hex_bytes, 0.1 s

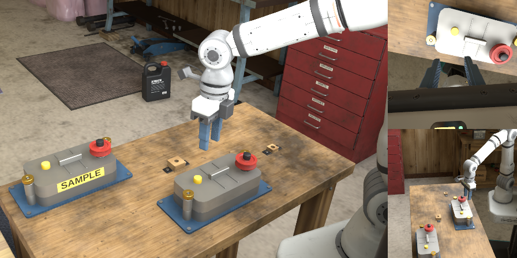R 68 532 842, 0 100 0, 56 0 83, 40. Base. Camera 746, 3 51 86, 100 -6 0

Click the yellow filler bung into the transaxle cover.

7F17FA825800800800A25800800800
